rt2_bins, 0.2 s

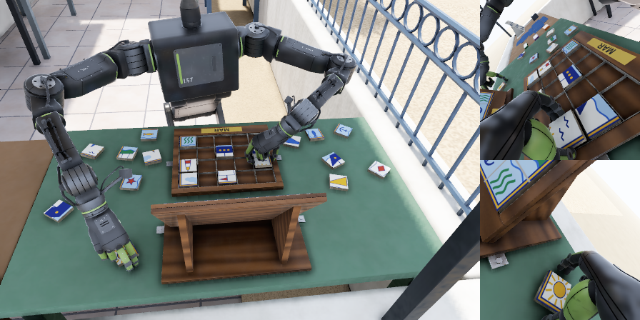R 620 -371 6, -1 0 -100, 93 38 0, 79, tips 15 0 124, 24 94 125, 6 94 125, -10 41 66, -21 40 59. L 402 87 25, -1 0 -100, 17 98 0, 51, tips 15 -12 124, 23 -78 125, 6 -78 125, -10 -43 56, -22 -42 51. Base. Camera 1139 -234 793, -68 22 -70, 29 96 3

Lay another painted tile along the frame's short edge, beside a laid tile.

0 128 128 128 128 128 128 80 128 135 128 128 120 128 128 120 128 128 128 128 128 128 128 128 128 128 128 128 128 159 128 134 129 129 126 128 128 125 129 128 128 128 128 128 128 128 128 128
